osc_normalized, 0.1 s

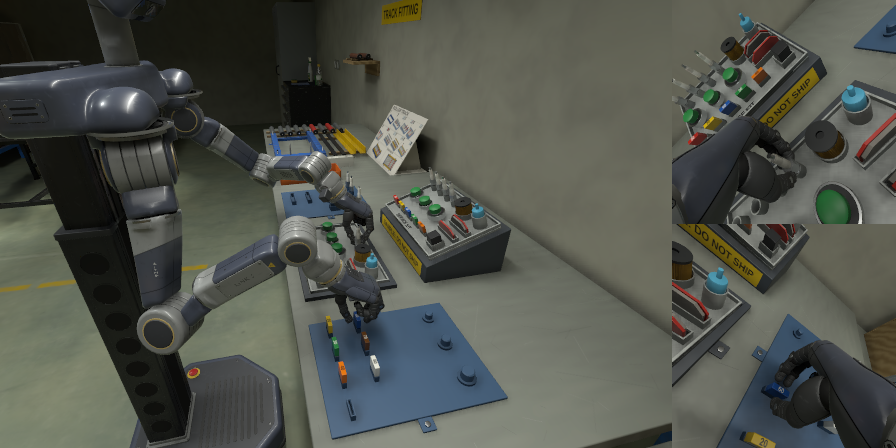R 442 -318 36, 0 1 -100, 100 0 0, 21, tips 14 29 124, 23 65 125, 6 65 126, -10 40 66, -21 39 60. L 528 -21 43, 1 -2 -100, -98 21 -1, 9, tips 14 -33 124, 23 -59 125, 6 -55 125, -10 -43 56, -22 -41 51. Base. Camera 286 -843 544, 19 86 -47, 98 -22 -1

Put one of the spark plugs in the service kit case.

[0.000, 0.000, 0.000, 0.000, 0.000, 0.000, 0.58, 0.000, 0.000, 0.000, 0.000, 0.000, 0.000, 0.000, 0.000, 0.000, 0.000, 0.000, 0.000, 0.000, 0.000, 0.000, 0.000, 0.000, 0.000, 0.000, 0.000, 0.000, 1.00, 0.000, 0.000, 0.000, 0.000, 0.000, 0.000, 0.000, 0.000, 0.000, 0.000, 0.000, 0.000, 0.000, 0.000, 0.000, 0.000, 0.000, 0.000]
